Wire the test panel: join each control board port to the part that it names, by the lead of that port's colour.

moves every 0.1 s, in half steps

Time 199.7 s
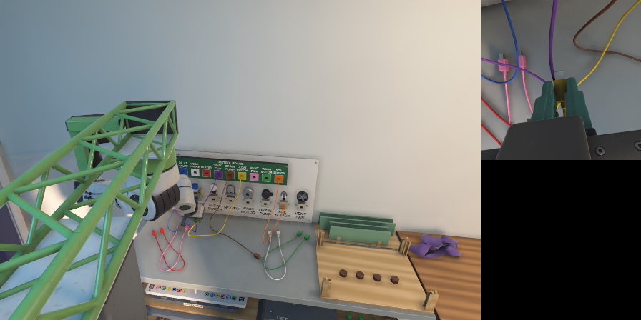C524 R451700528510582557599500483014e366633479

R495494473496500502500
R489490451493500502500e488488486
R481488438487500502500e482480481
R461486460484500502500e471458473
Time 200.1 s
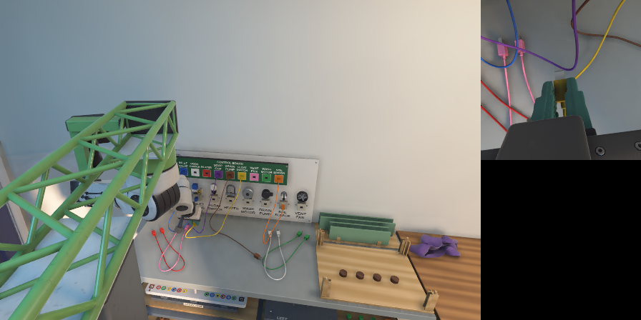C524 R449698519509585553599500483014e363630476

R445488497484500502500
R459496541496500502500
R488504571508500500500
R508508585517500497500e515516519
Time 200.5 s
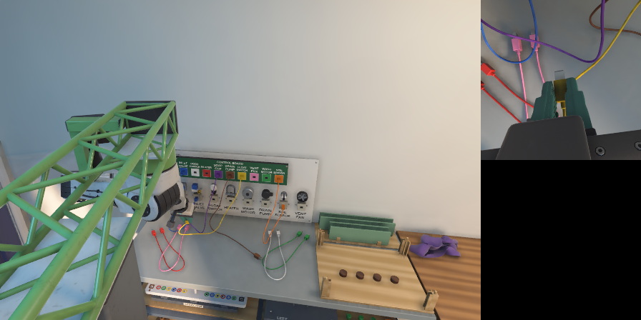C524 R442697525508586550599500483014e360624473

R515508586520500497500e521522525
R519510587520500497500e523526528
R525510587520500497500e528532529
R533510581517500497500e534534534
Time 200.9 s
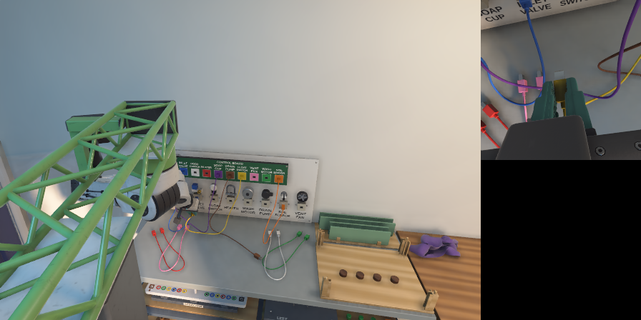C524 R445700544510579561599500483014e365629479

R543510574516500498500e541532541
R553510569513500498500
R557508565511500497500
R554510556510500498500
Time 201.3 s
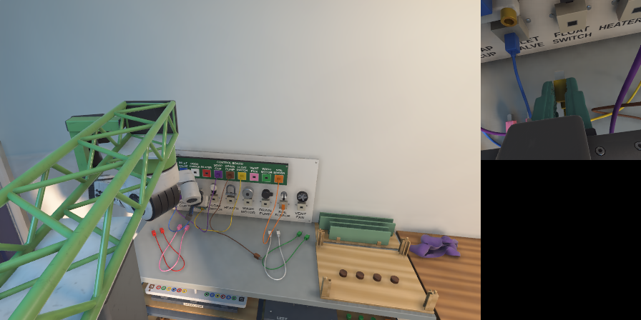C524 R456702559512573568599500483014e375636488

R547508550
R534506543503500500500e538506533
R521502539e528498526
R511500529e516498515
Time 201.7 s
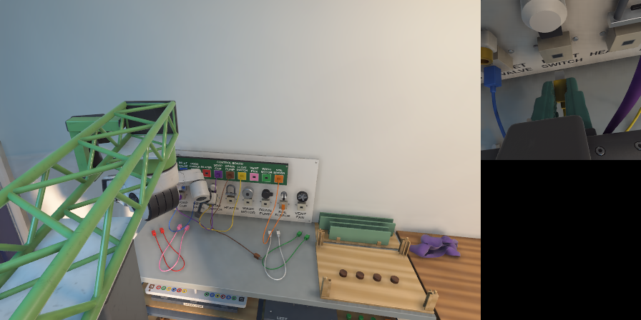C524 R463704569512571570599500483014e383638495

R506498517e509498508
R502498507e503498503
hold
hold
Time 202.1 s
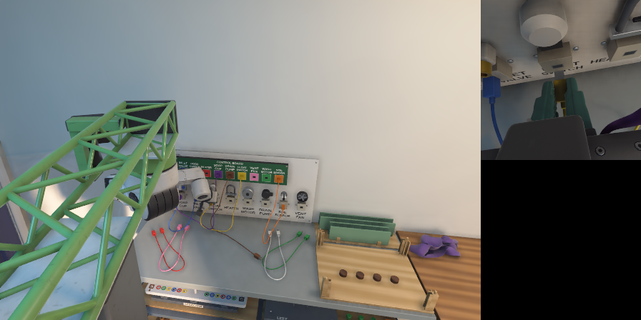C524 R464704571512571570599500483014e384638496

hold
R500500500
R500502503501498499500
R500502506
R500500508
R500498511
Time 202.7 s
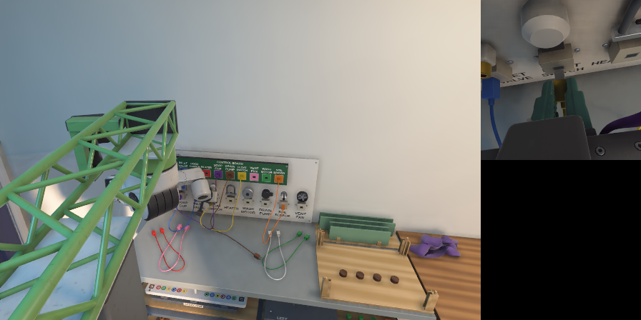C524 R464704572512570570599500484014e385639496

R502498513
R503498511
R502500510
R502500513
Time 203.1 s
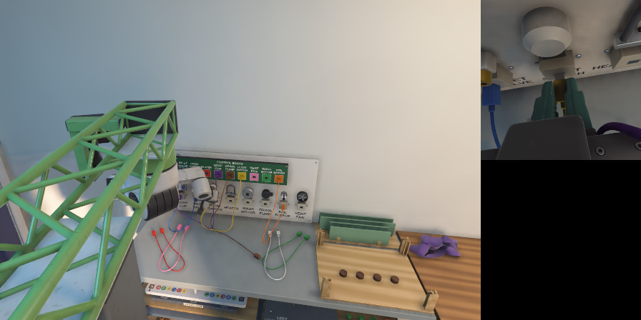C524 R464704574512570570599500484014e386638497

R500500517
R502500518
R502500521
R502500524
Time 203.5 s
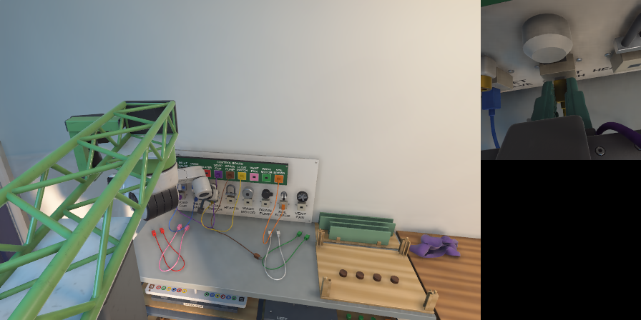C524 R464704575512571569599500484014e387638498

R502500527e512494511
R504500525
R504500528
R501500501500500500500
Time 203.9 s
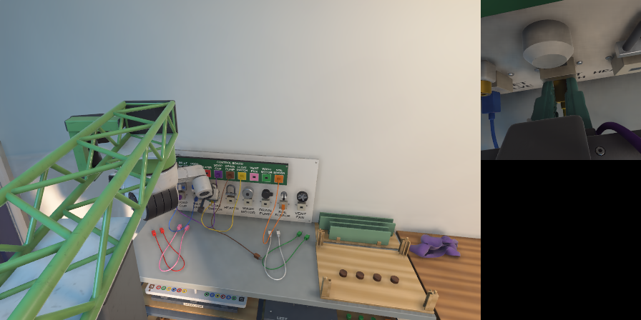C524 R464704576511572568599500484015e388637499

R499500501504500498500
hold
R502500504503500500500
hold
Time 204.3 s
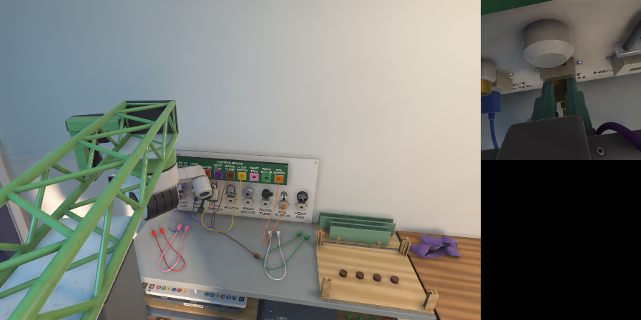C524 R464704576512571569599500484014e387637498

hold
R500500500503500500500
R500500497
R498500496503500500500
hold
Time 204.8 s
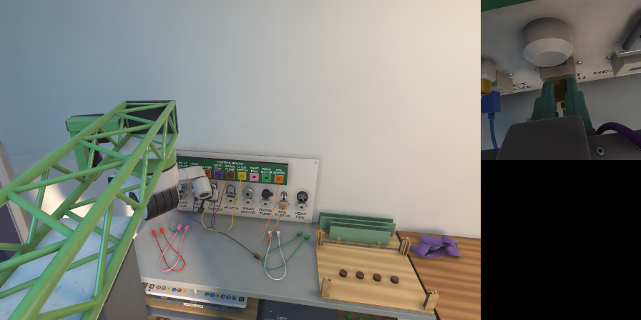C524 R464704576512570570599500484014e387638498

hold
R500498497500500500515
hold
hold
hold
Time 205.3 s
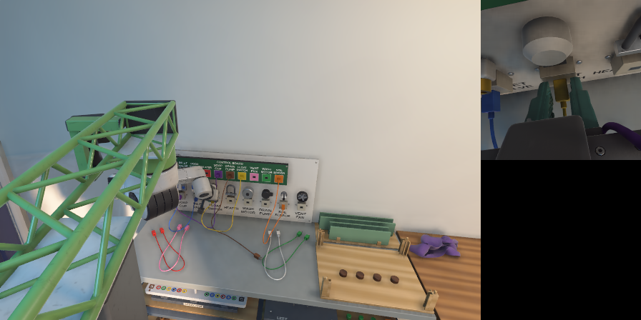C524 R464704576512570570599500484028e387638498

R499500499
hold
hold
hold
R497492483
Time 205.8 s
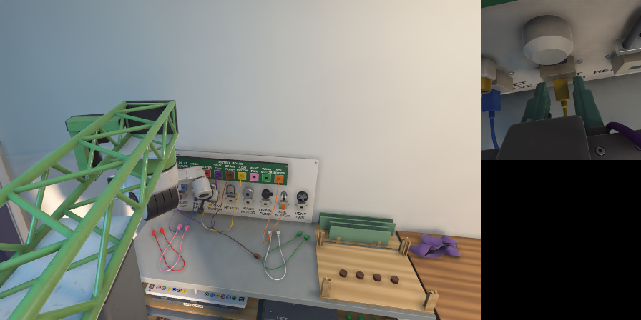C524 R464704576512570570599500484029e387638497

R495482462
R490468430e464490474
R485462403499500501500e454482467
R481466383496502504500e448480462
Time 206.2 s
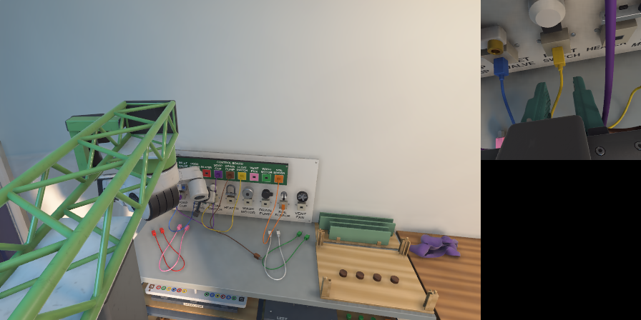C524 R461697559512571570599500483029e379636492

R479476373489506509500e455478466
R481486369476514516500e467460483
R486490369467522521500e480442501
R495494371460530522500e489436512
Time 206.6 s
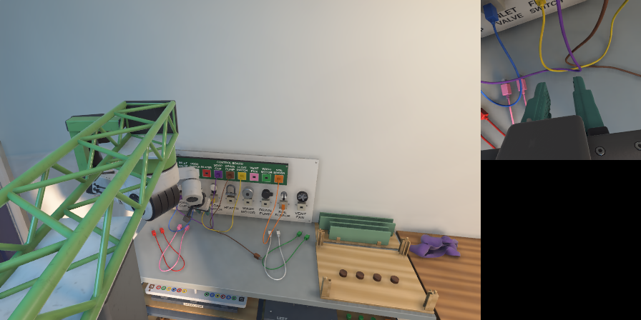C524 R458694532510583555595508471029e372628488

R504498374458538518500e495442511
R521504382462548511500e500454511
R534510392468556505500
R547512407474562498500
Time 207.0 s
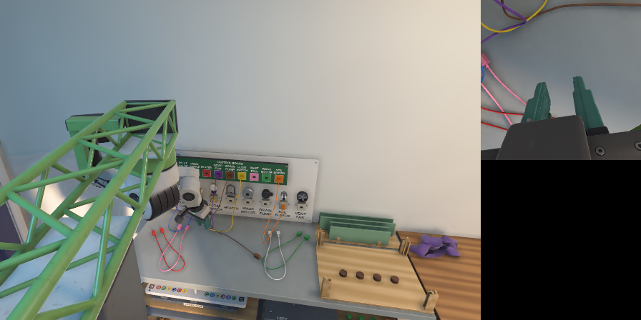C524 R461695511516594531582505442029e372619490

R557514422481566493500
R563516439490570490500
R567518453495570490500
R568516466500570492500e548494545
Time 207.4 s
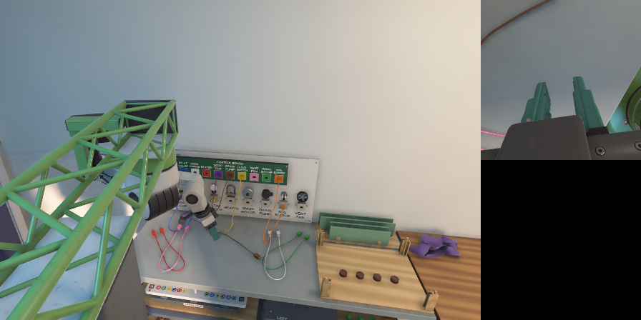C524 R476699496533594509538495408029e377618495

R571516474503570491500e561492552
R573516484504568493500e574490556
R572518491504566496500
R574518501506564497500
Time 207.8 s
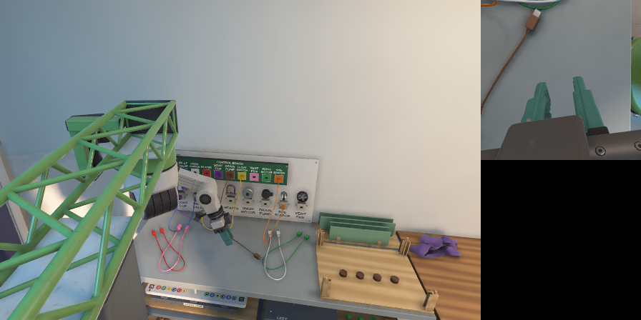C524 R491703493537593494490497401029e392616507

R574520509506564500500
R577522518504562501500
R580528526506556503500
R579538533506546503500
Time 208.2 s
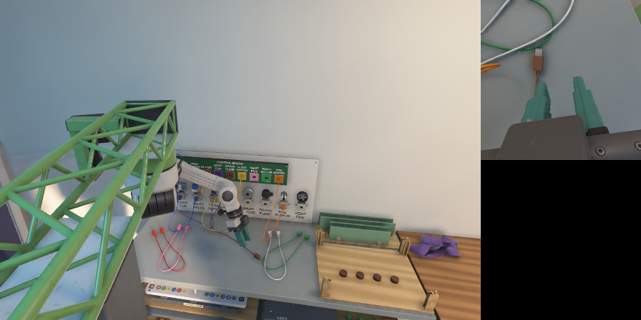C524 R508708497530594482449500414029e412620516

R573544536503534503500e590538516
R549542527501520501500e562532507
R524534515
R509520505
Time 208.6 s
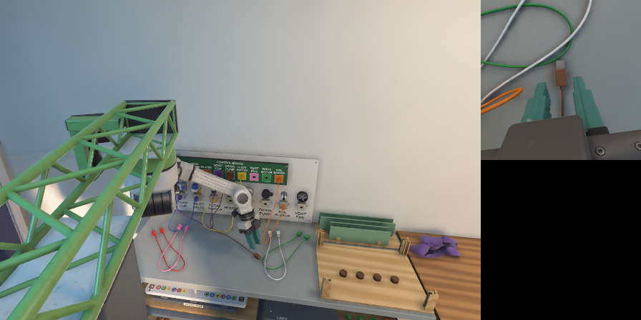C524 R517716502527594479439500421029e426627518

hold
hold
hold
R501506499494502492500
R503516497487502482500
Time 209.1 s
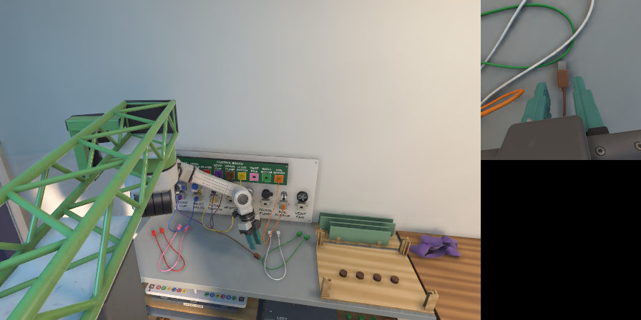C524 R517717502527594479439500421029e425629517

R504528496478502474500
R507532496472504465500
R506534497471504464500
R503534497474504467500
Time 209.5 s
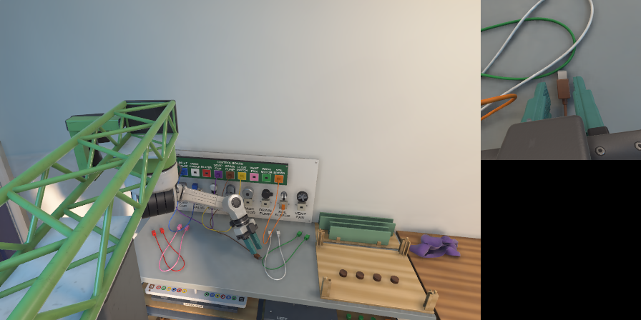C524 R518724502547579461437499423029e415650506

R503526497485504478500
R500520497494502492470
hold
hold
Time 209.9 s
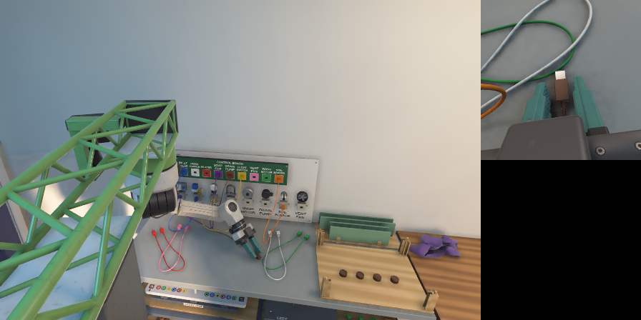C524 R518728501554571454435500424029e414659500

hold
R500500500
Re499496504
hold
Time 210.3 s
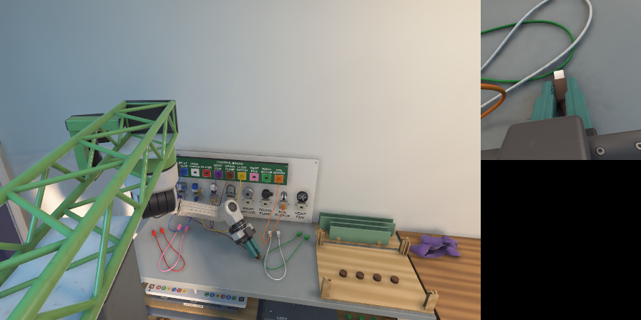C524 R518728501554571454435500424015e414658501

hold
hold
hold
R501482496
R505464489500496500500
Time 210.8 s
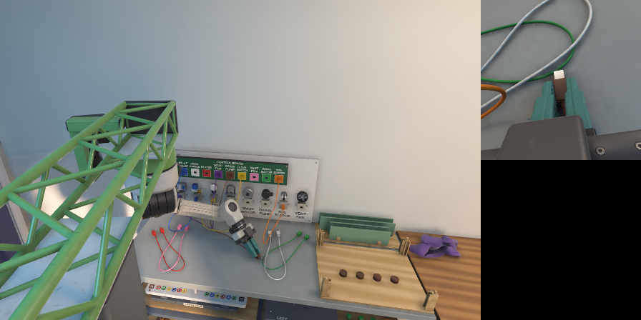C524 R518727501554571454435500424015e413658501

R512454476497484503500e482474510
R519456466492470506500e479470510
R518466473488456510500e481466512
R512476487485450513500
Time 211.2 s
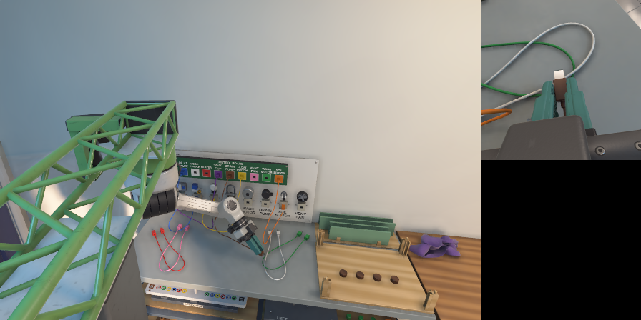C524 R522718495559572462452493412015e409651504

R508478497485450516500
R504478504484452517500
R503476511485454519500e517430538
R503476517486456520500
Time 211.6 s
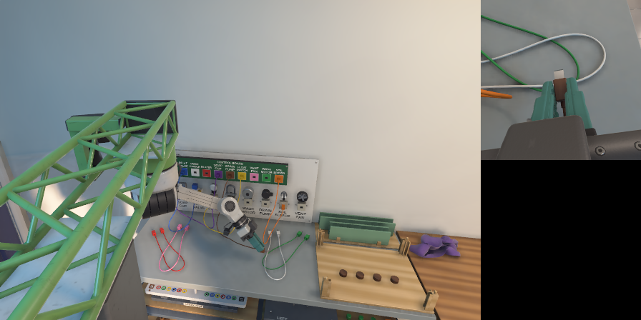C524 R523714496561576476487479403014e410640509

R503476523489458520500
R502476527493458519500
R501474531498458517500
R502474535500458517500
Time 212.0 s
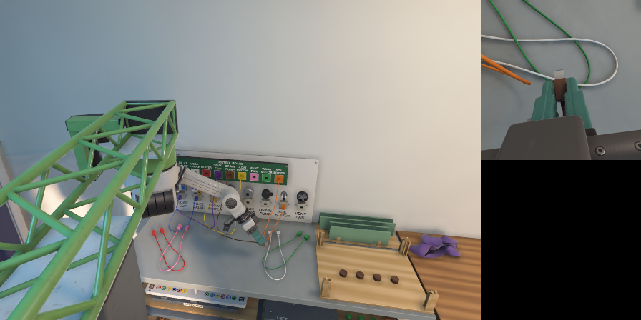C524 R523709502555583490520475405014e417625516

R501476540503456517500
R503478544508454515500
R503478552513448512500
R503480558519444509500e533498506
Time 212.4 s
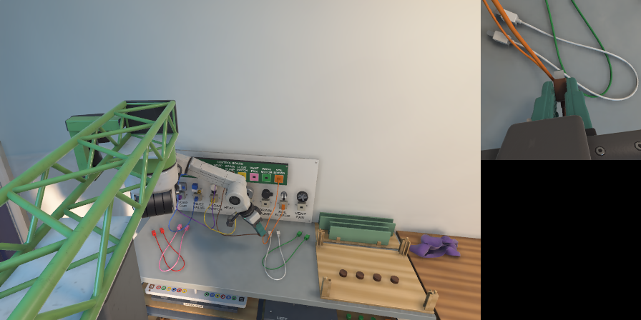C524 R524704511546588512552484416014e422619519

R506482563521440506500e538508506
R506484569526438502500e547520503
R506490575528436499500e554530501
R508494582531436496500e562536498
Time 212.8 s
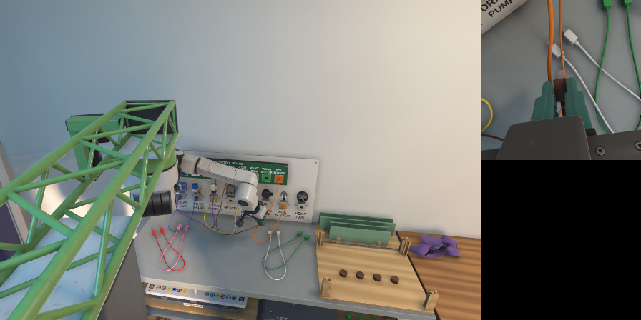C524 R525701526532584545584497445014e431622519

R511502596531438493500e566534497
R514508607528444494500e566532494
R516514611518462495500e551528493
R516516606508482497500e532516495
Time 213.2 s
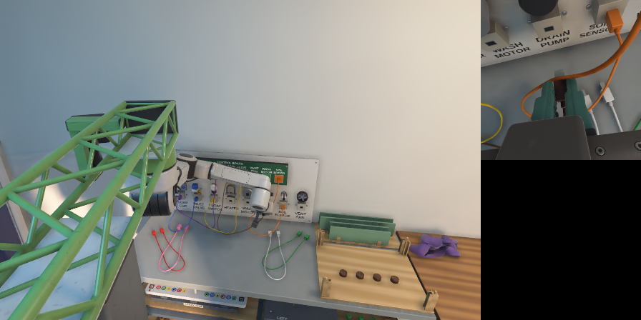C524 R528701545515573567598500478014e444629518

R511512582504494498500e518506498
R507510551
R502506524
hold
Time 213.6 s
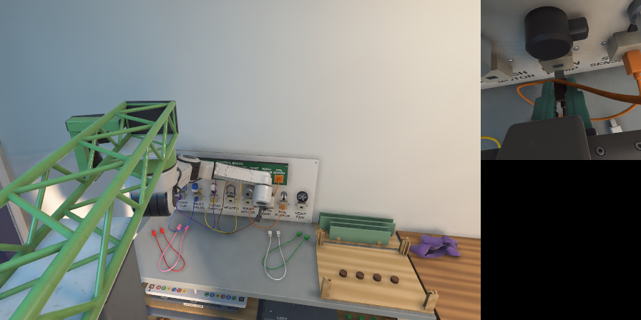C524 R530703560512570570599500483014e446630518

hold
hold
hold
R498500484499500501500
R495500468497500500500
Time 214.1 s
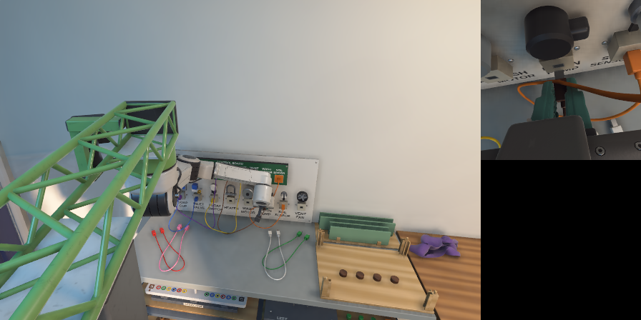C524 R530704559512571570599500483014e446630518

R490498441496500502500e492500500
R485494420494500500500e492498500
R485494406494498500500e494500500
R483494401493498502500e496506499
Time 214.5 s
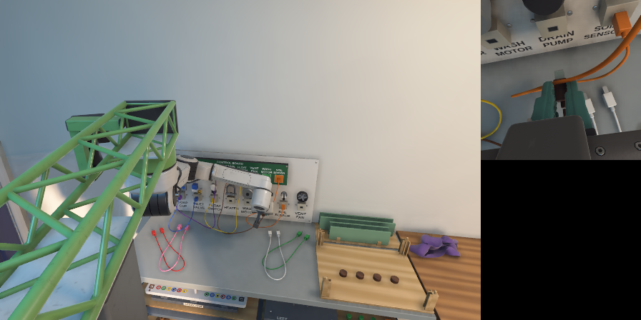C524 R527703544512573567599500483014e444630518

R483492399492500503500e501506499
R483488399489500503500e504504498
R484488400487500502500e506508497
R484486400487500502500e513510495
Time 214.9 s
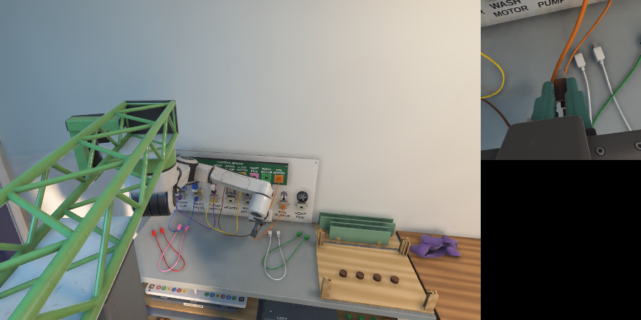C524 R524701522511578562599500483014e444631518

R483486399486500503500e515512495
R482486403486500503500e513516495
R467488425486500503500e494510497
R452492452489500503500
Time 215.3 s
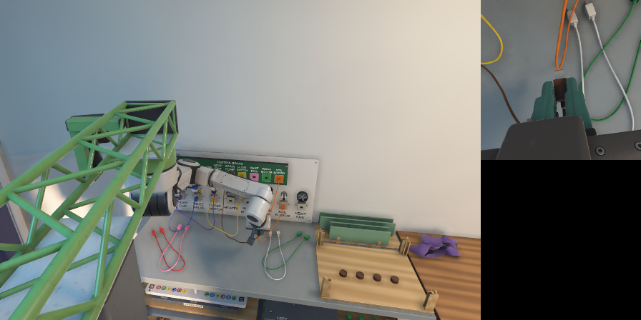C524 R519698503510584554599500483014e445634517

R451496479492498503500
R466498495494498500500
R482500502497500500500
hold
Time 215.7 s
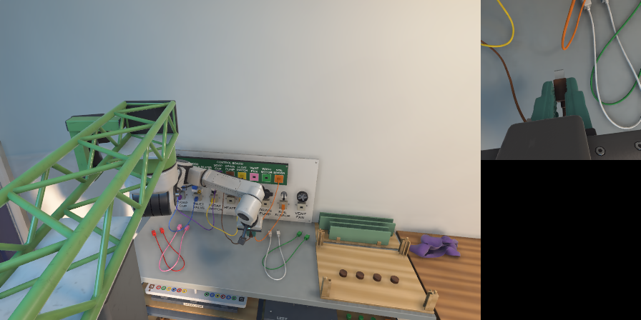C524 R511697500509586550599500483014e438634517

hold
hold
hold
R497500511
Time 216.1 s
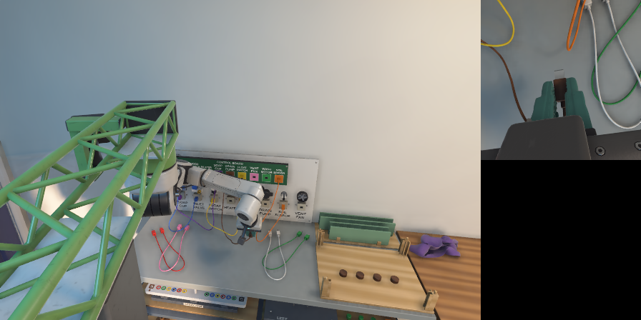C524 R511698500509586550599500483014e438634517

R492502529504500498500
R487504554510500498500e472482504
R486506573513500498500e469476504
R498506586514500497500e473480502
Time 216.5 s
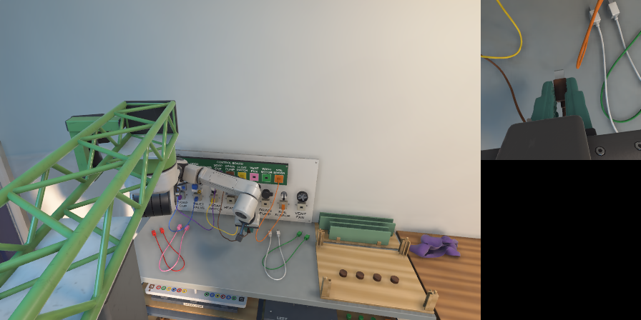C524 R509698509509584554599500483014e433631518

R510508592516500498500e486484503
R517506593516500498500e497488503
R518506591514500497500e501492501
R521506591511500497500e504494501
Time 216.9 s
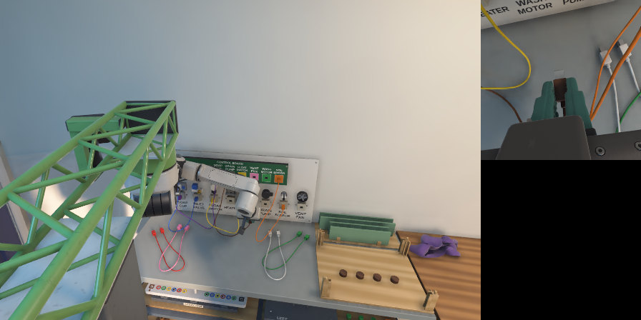C524 R512700528510577562599500483014e431628518

R527506588510500498500e511494503
R542508578510500498500e531502502
R558508566510500498500e550510500
R564508555507500498500e557512498
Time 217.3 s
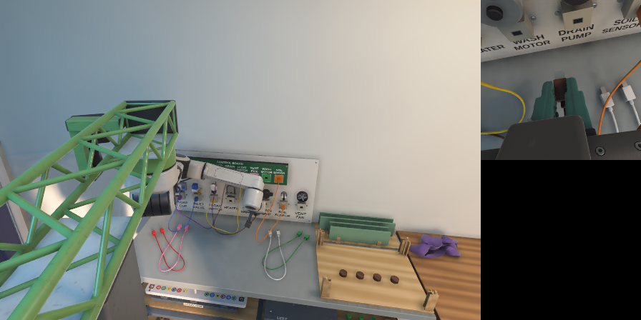C524 R520702547511572569599501484014e437628518

R558506549504500498500e552510497
R541506544e538506498
R525504540e521502498
R512502528e511498500
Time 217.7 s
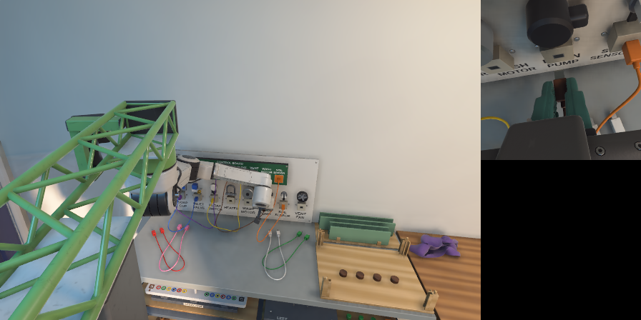C524 R529704558511571570599500484014e446630518

R505500518
hold
hold
hold
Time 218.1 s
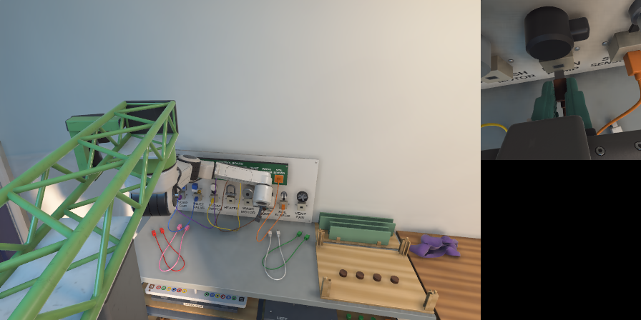C524 R530704560511571570599500484014e447629518

hold
R500500500
R501502501
R502502504
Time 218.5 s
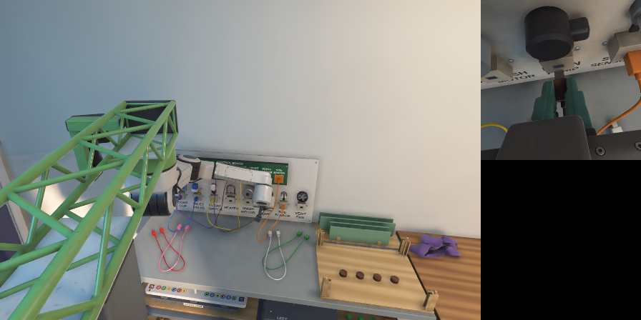C524 R530704560511571570599500484014e447630518

R502500510
R502498513
R502498510
R502500510
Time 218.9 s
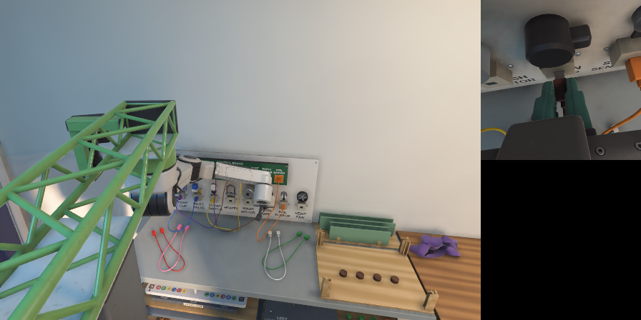C524 R531704562511571570599500484015e447630518

R502500513
R502500516
R502500516
R503500517
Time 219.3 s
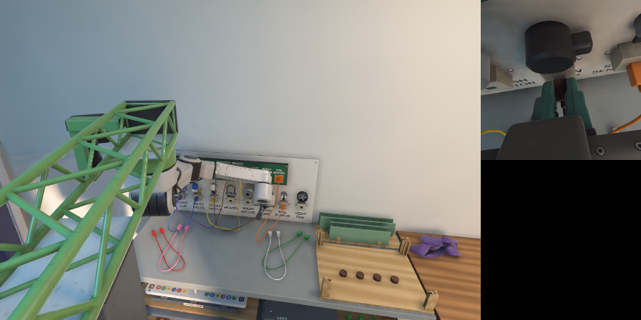C524 R531704564511571569599500484014e447630518

R503500520
R503500523501502499500
R503500523
R504500525
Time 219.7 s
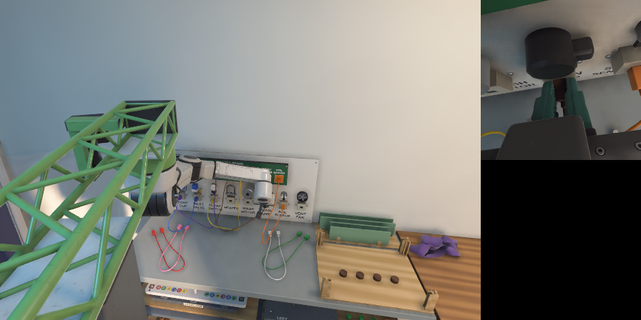C524 R531704565511572568599500483014e448630518

R504500531
R505500532
R500500503504500498500
hold
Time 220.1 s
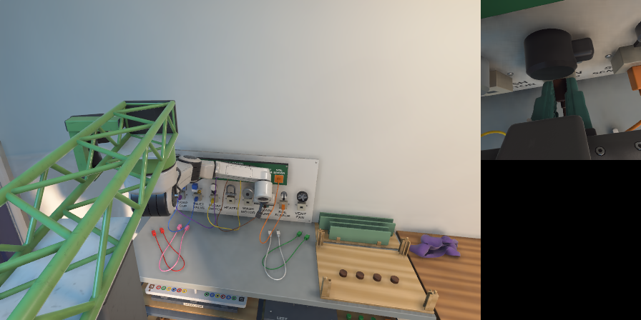C524 R531704565511573568599500483015e447630518

hold
hold
R502500504
hold
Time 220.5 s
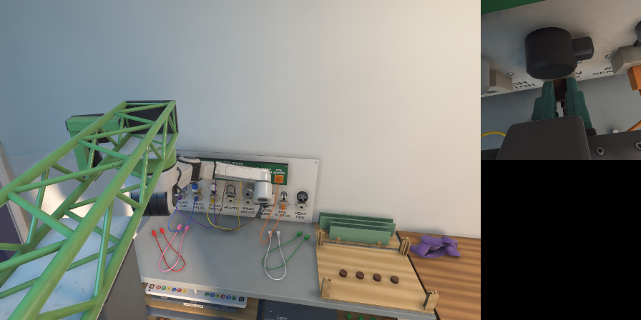C524 R531704565512572568599500483014e447630518

hold
R500500500504500498500
R499500499
hold
R500500497
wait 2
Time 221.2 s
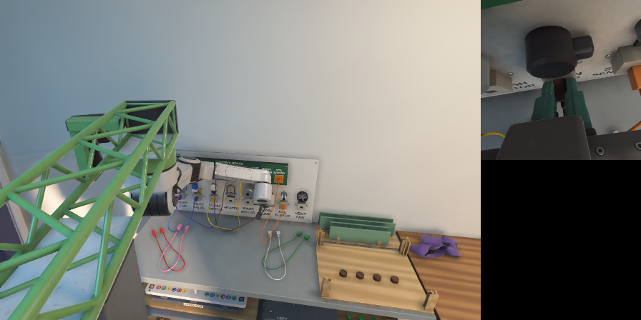C524 R531704565512571570599500483014e447631518

R500500497500500500515
hold
hold
hold
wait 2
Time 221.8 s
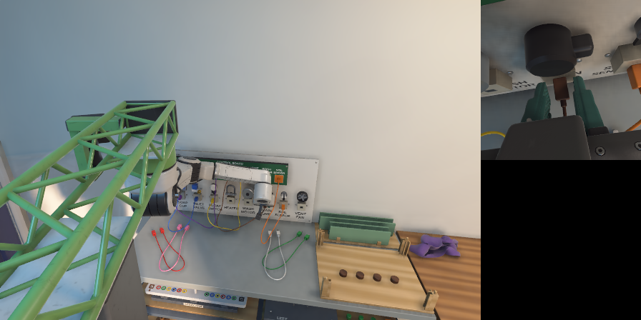C524 R531704564512571570599500483030e447631518

hold
hold
R497490486
R493482466
R487470435e483480506
